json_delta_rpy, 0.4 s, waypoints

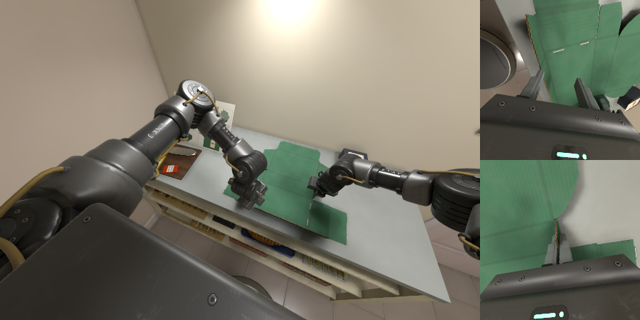R 646 -130 913, 41 0 -91, 0 -100 0, 2. L 458 105 958, 38 -12 -92, 84 -37 39, 60. Base. Camera 122 32 1573, 61 28 -74, 42 -91 0

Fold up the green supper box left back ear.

{"right": {"position": {"x": -11.6, "y": 1.3, "z": 4.0}, "rotation": {"roll": 0.2, "pitch": -12.9, "yaw": 0.0}, "grip": 0.00}, "left": {"position": {"x": 42.1, "y": 52.2, "z": 0.0}, "rotation": {"roll": 2.1, "pitch": -4.6, "yaw": -18.3}}}
